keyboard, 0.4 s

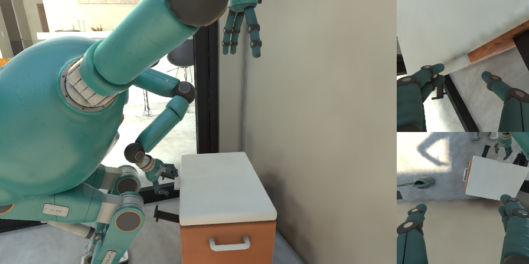R 105 30 650, 0 100 0, -29 0 96, 126, tips 0 -75 146, 12 74 147, -12 74 147. L -134 559 898, 42 80 43, -34 58 -74, 66, tips 0 42 145, 12 -40 147, -12 -40 147. Camera 940, -1 35 94, 100 3 0

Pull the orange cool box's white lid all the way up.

L> d10 f8 w25 i11 e12 l2
